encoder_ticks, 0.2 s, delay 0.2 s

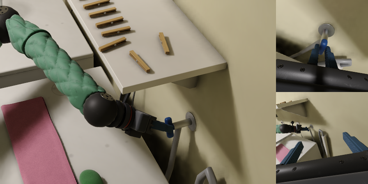R joints 119 25 -117 87 30 31 -100, 872 145 1186, 10 98 -15, 99 -10 2, 110. L joints -25 92 30 121 -145 70 111, 720 651 1023, 74 48 -46, 67 -54 51, 17. Torso joints 524. Camera 886 -188 1942, -21 70 -68, 93 36 7
3403,2331,715,3039,2394,2397,913,110,1764,3098,2389,3429,394,2845,3309,17,524

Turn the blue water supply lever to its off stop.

3402,2331,716,3039,2394,2396,912,110,1765,3065,2399,3438,369,2811,3494,0,524
